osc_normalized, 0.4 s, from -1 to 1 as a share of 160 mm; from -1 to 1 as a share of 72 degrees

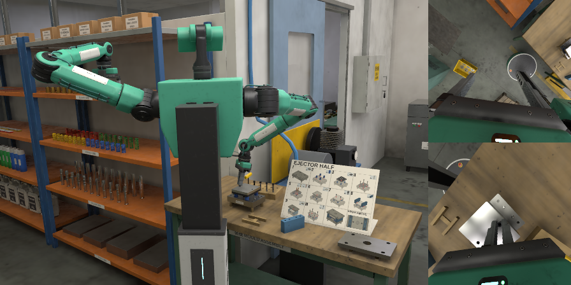R 472 -123 127, -11 19 -98, 93 38 -3, 11. L 301 504 642, 0 0 -100, 0 -100 0, 110. Base. Camera -1424 -196 773, 97 11 -22, 10 -99 -4

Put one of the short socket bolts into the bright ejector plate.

[-0.004, -0.001, 0.000, 0.000, -0.005, 0.000, 0.62, 0.000, 0.000, 0.000, 0.000, 0.000, 0.000, -1.00, 0.000, 0.000, 0.000]
